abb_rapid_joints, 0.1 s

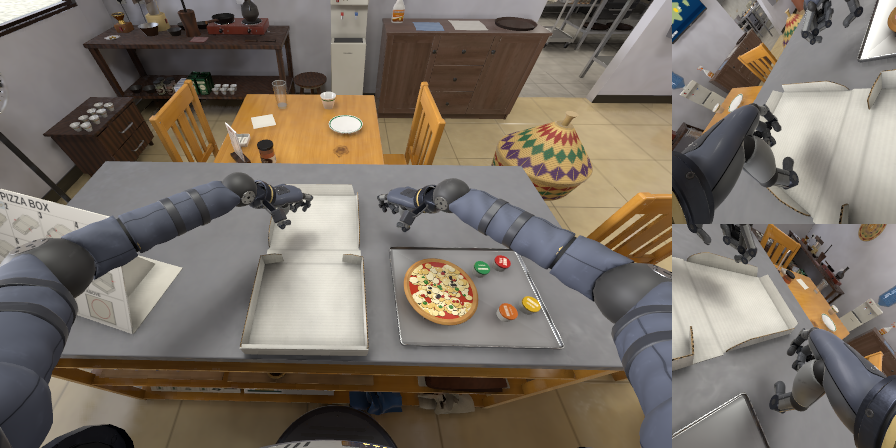R joints 57 37 -72 80 63 -39 4, 635 -136 94, 8 7 -99, 78 61 11, 29, tips 16 17 107, 16 77 107, 6 44 74, -10 40 66, -21 39 59. L joints 60 38 -77 81 67 -38 1, 628 131 98, 7 -7 -100, -75 65 -10, 29, tips 16 -17 107, 16 -78 108, 6 -44 74, -10 -40 66, -21 -39 60. Torso joints 833. Base. Camera 125 0 680, 64 3 -77, 4 -100 0
T_ROB_R: MoveAbsJ [56.8,37.0,-72.3,79.8,63.0,-39.0,3.5], vmax, fine, tool0;
T_ROB_R: g_MoveTo 28.8;
T_ROB_R: Set_thumb [16.0,16.7,106.6];
T_ROB_R: Set_index [16.0,77.3,107.4];
T_ROB_R: Set_middle [6.4,43.8,74.5];
T_ROB_R: Set_ring [-10.2,40.0,66.0];
T_ROB_R: Set_little [-21.5,39.1,59.1];
T_ROB_L: MoveAbsJ [59.6,38.2,-76.6,80.8,66.9,-37.7,1.2], vmax, fine, tool0;
T_ROB_L: g_MoveTo 28.8;
T_ROB_L: Set_thumb [16.1,-16.8,106.6];
T_ROB_L: Set_index [16.4,-77.5,108.1];
T_ROB_L: Set_middle [6.1,-43.8,74.0];
T_ROB_L: Set_ring [-9.8,-40.1,65.9];
T_ROB_L: Set_little [-21.3,-39.1,59.8];
Set_torso [832.9];
Set_base [0.0,0.0,0.0];

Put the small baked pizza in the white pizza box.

T_ROB_R: MoveAbsJ [55.5,44.3,-71.9,87.8,57.4,-43.5,14.6], vmax, fine, tool0;
T_ROB_R: Set_thumb [15.9,16.3,106.4];
T_ROB_R: Set_index [15.4,77.6,108.1];
T_ROB_R: Set_middle [5.6,43.7,74.1];
T_ROB_R: Set_ring [-10.1,40.1,66.3];
T_ROB_R: Set_little [-20.7,39.0,59.5];
T_ROB_L: MoveAbsJ [59.5,34.3,-77.1,87.5,52.7,-46.6,21.0], vmax, fine, tool0;
T_ROB_L: g_MoveTo 28.7;
T_ROB_L: Set_thumb [16.1,-16.4,106.3];
T_ROB_L: Set_index [16.4,-77.4,108.0];
T_ROB_L: Set_middle [6.1,-43.9,74.4];
T_ROB_L: Set_ring [-9.8,-40.1,66.2];
T_ROB_L: Set_little [-21.3,-39.1,60.0];
